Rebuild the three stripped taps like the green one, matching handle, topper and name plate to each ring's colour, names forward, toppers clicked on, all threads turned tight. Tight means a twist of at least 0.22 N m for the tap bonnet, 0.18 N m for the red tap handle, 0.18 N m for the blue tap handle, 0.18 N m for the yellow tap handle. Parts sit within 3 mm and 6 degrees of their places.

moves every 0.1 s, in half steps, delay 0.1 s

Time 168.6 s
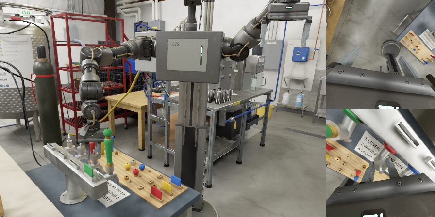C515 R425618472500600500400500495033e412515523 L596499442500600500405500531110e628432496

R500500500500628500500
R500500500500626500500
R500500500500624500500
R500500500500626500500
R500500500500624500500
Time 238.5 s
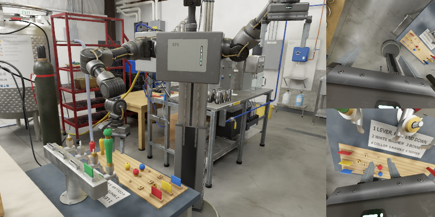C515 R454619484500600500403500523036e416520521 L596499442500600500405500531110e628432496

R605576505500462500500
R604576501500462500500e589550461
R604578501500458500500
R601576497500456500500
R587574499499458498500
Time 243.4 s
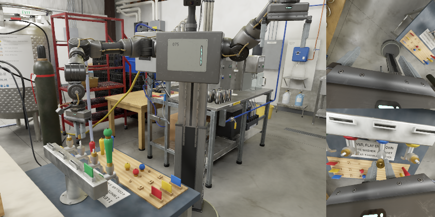C515 R403603493501600500409500542022e392505545 L596499443500600500405500531110e628432496

R500506500498500501500
hold
hold
hold
hold
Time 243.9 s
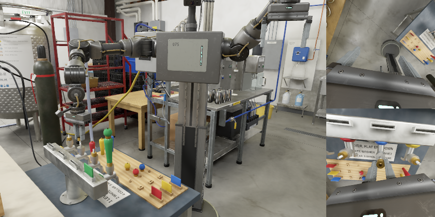C515 R403605493500600500410500543022e392506545 L596499442500600500405500531110e628432496

hold
hold
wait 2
R502502499
R502506499
R502510499
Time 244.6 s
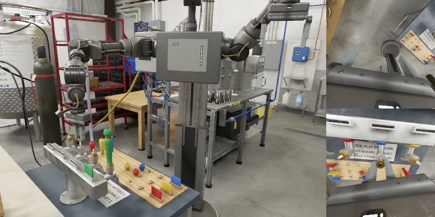C515 R403605493500600500410500543022e392506545 L596499442500600500405500531110e628432496

R500512500
R500512500
R500510503
R501510502
R500510500
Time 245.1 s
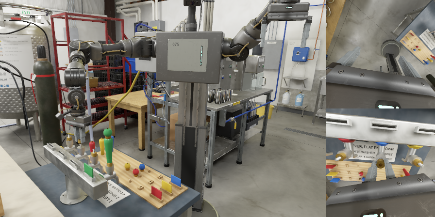C515 R403608493500600500410500543022e393508545 L596499442500600500405500531110e628432496

R500512500
R500512500
R500512500
R500510500
R500510500
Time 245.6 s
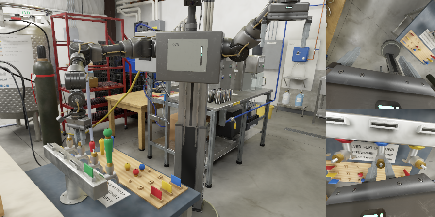C515 R403611493500600500410500543022e393510544 L596499442500600500405500531110e628432496

R500510500
R501512502
R501510502
hold
R500500500
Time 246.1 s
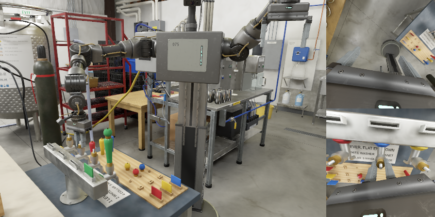C515 R403614493500600500410500543022e393511544 L596499442500600500405500531110e628432496

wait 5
R500500500500500500510
hold
hold
hold
R500494500
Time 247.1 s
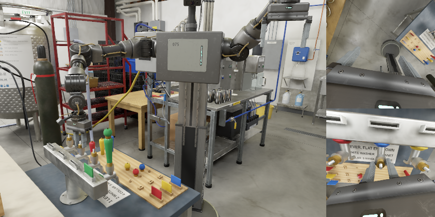C515 R403614493500600500410500543032e393511544 L596499442500600500405500531110e628432496

R500474500500498500500
R503446500500494500500
R513416503500482500500
R527400501500472500500
R555410501500462500500
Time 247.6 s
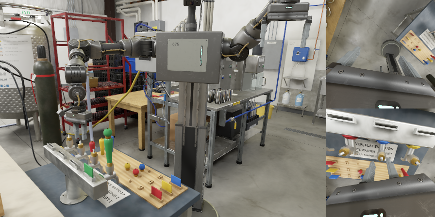C515 R406598493500600500405500533032e391502546 L596499442500600500405500531110e628432496

R583438504502458499500
R606480504502456499500
R618516502502458499500e535504448
R622540501500460500500e542518435
R621548499500462500492 Le500500500
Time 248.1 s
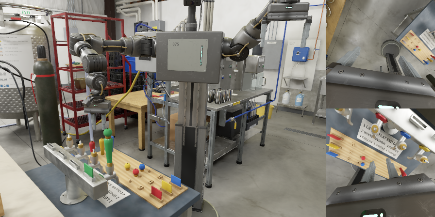C515 R432594494500600500400500496032e398499537 L596499442500600500405500531110e629432496

R621554497502462499500
R619554493502466499500
R617552492500470500500
R617556492500472500500e585544433
R618556489499472498500e593544437
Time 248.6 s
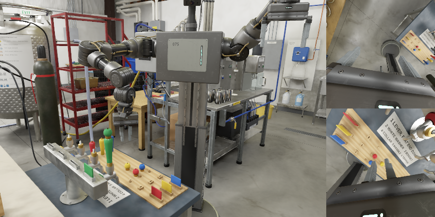C515 R463608493500600501406500467024e416511519 L596499442500600500405500531110e628432496

R616554488499474498500
R614556487500476500500
R614556487500476500500
R614556487499478498500
R615556486499478498500
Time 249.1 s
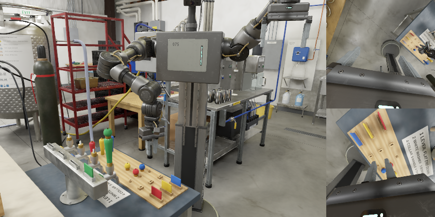C515 R489622490500600501414500448024e437520508 L596499442500600500405500531110e628432496

R612560486498476501500
R604564488498472501500
R576570492499474498500
R545568495499478498500
R516554497499486498500e530542514
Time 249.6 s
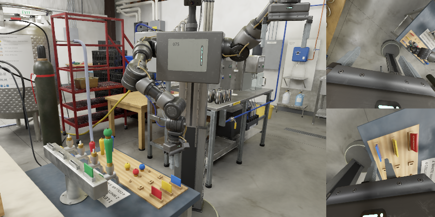C515 R514638487500600501428500431024e466533505 L597499442500600500405500531110e628432496

R502534499e510532512
R497516500e501518507
Re497506503
hold
hold
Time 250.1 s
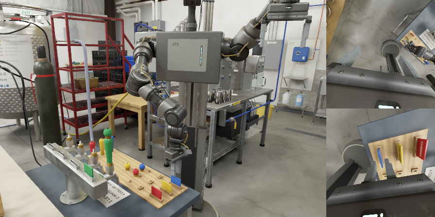C515 R515645487500600500431500428024e470540508 L596499442500600500405500531110e628432496

hold
hold
hold
hold
hold
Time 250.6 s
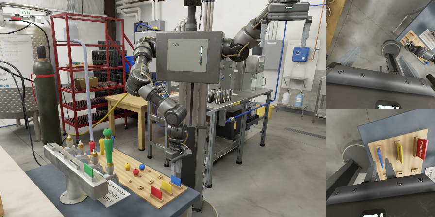C515 R515645487500600500431500428024e470540508 L596499442500600500405500531110e628432496

R500502500
hold
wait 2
R500520503
R500540503
R500542503
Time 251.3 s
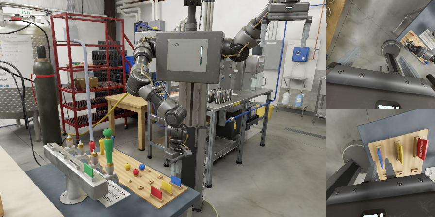C515 R515648487500600500431500428024e471543509 L596499442500600500405500531110e628432496

R502530499e513526513
R500518500e506518511
Re501508504
hold
R499498498500500500476
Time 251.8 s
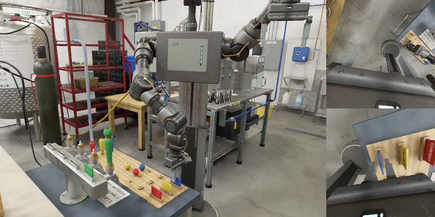C515 R515653487500600500431500428024e473546511 L596499442500600500405500531110e628432496

R499498498
hold
hold
hold
hold
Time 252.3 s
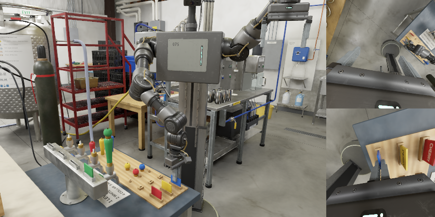C515 R515653487500600500431500428004e473546511 L596499442500600500405500531110e628432496

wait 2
R498476501
R494450502
R470430501
R440424502
R409422502
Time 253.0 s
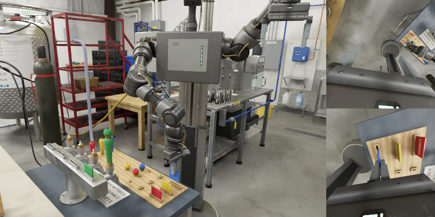C515 R510641487500600500431500428004e462538507 L596499442500600500405500531110e628432496

R392424503
R384428504
R384428504
R384430504
R386434503
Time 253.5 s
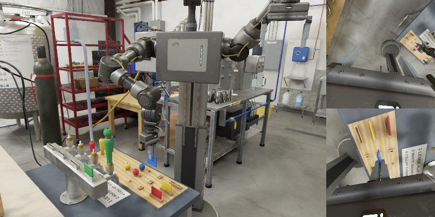C515 R481622488500600500431500428004e433522511 L596499442500600500405500531110e628432496

R383436500
R379438498
R379442498
R377446495
R378450493
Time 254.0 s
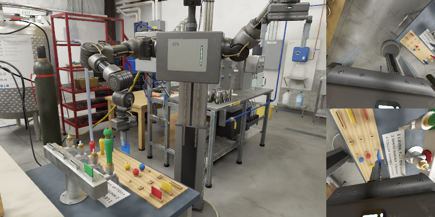C515 R450606487500600500431500428004e410508523 L596499442500600500405500531110e628432496

R376454493e445452550
R373458490
R373466487
R368476484
R367484479
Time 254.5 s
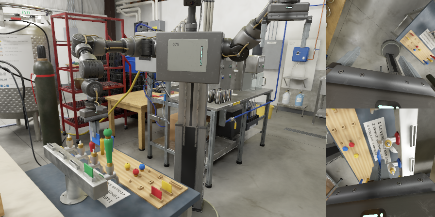C515 R421597484501600500431501428004e400500533 L596499442500600500405500531110e628432496

R369496475
R375508473
R400530476
R430546480
R463546489
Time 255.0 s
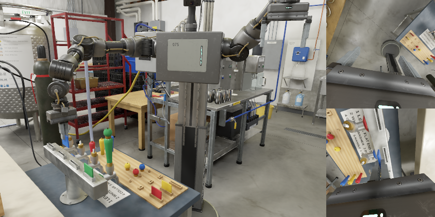C515 R391599478501600500431501428004e400502533 L596499442500600500405500531110e628432496

R486534496
R500520500
hold
hold
hold
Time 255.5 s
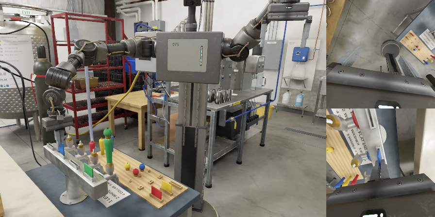C515 R387605477500600500431500428004e403508530 L596499442500600500405500531110e628432496

hold
hold
R500502500
R500504500
R500508500
R500510500
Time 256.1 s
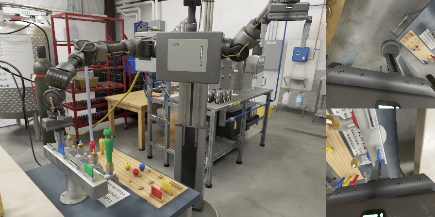C515 R387606477500600500431500428004e404508530 L596499442500600500405500531110e628432496

R500512500
R500510500
R500510500
R501510502
R501510502
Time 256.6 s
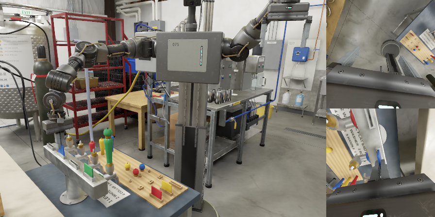C515 R387609477500600500431500428004e405510529 L596499442500600500405500531110e628432496

R500510500
hold
R500500500
hold
hold
